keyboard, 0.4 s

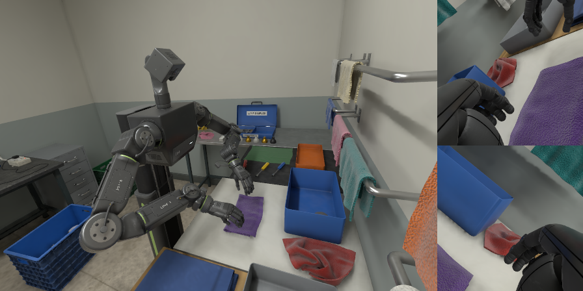R 8 560 599, 40 92 -2, 88 -38 -27, 44, tips 13 11 104, 18 67 105, 3 68 105, -11 68 102, -23 70 92. L 61 564 799, 9 98 -20, -46 22 86, 60, tips 13 -3 104, 18 -75 105, 3 -75 105, -10 -76 102, -23 -76 91. Base. Camera 1447, -4 38 93, 100 9 0

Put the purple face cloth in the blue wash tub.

R> d20 r25 s42 l2 x1 L> d4 r2 s16 i4 e14 j1
